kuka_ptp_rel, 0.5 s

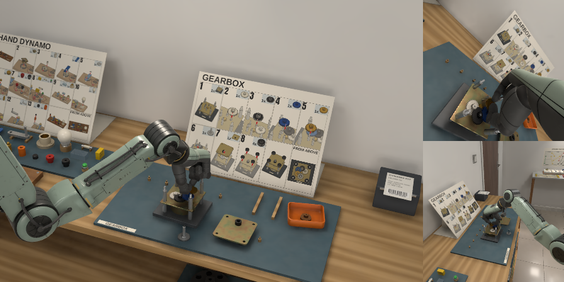R joints 44 13 101 13 -77 -34, 531 -367 946, 0 -17 -98, 98 -22 3, 0, tips 22 43 129, 25 68 131, 8 54 76, -14 52 67. Torso joints 735. Camera -777 -712 1944, 83 19 -53, 25 -97 4

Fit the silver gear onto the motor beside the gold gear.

GRIP(4.3)
SET_thumb({thumb_x -0.1, thumb_y -3.6, thumb_z 0.1})
SET_index({index_x -1.0, index_y 4.9, index_z 0.0})
SET_middle({middle_x 0.0, middle_y -0.3, middle_z 11.0})
SET_ring({ring_x 0.6, ring_y -3.3, ring_z 11.4})
